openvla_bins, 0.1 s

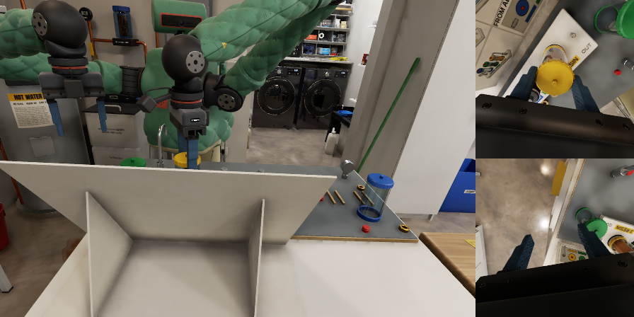R -357 -71 578, -6 90 42, 85 -17 49, 74. L -113 0 566, -7 90 43, -46 -41 79, 57. Base. Camera 1314, 6 -90 -43

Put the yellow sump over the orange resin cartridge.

128 128 128 128 128 128 172 128 128 128 126 151 139 109 128 128 128
